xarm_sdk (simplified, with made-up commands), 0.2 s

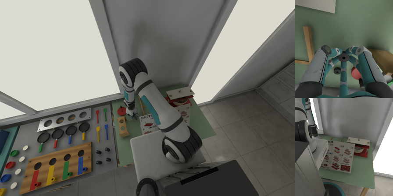R 478 174 837, 0 0 -100, 69 73 0, 24, tips 0 -21 146, 20 -6 146, 12 16 147, -12 15 146, -20 -6 147. Base. Camera 12 169 1794, 54 -16 -83, -28 -96 0
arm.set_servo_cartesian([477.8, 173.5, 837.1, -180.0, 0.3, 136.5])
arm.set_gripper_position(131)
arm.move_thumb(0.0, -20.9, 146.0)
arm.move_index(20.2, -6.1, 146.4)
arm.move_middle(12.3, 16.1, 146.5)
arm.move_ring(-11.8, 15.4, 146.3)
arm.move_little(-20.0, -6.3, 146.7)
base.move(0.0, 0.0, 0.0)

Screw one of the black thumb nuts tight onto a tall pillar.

arm.set_servo_cartesian([480.0, 151.1, 874.3, -179.9, 0.3, 141.0])
arm.set_gripper_position(53)
arm.move_thumb(0.0, -10.5, 140.7)
arm.move_index(4.8, -1.6, 138.1)
arm.move_middle(2.2, 3.1, 138.5)
arm.move_ring(-2.1, 3.3, 138.1)
arm.move_little(-3.8, -0.7, 137.4)
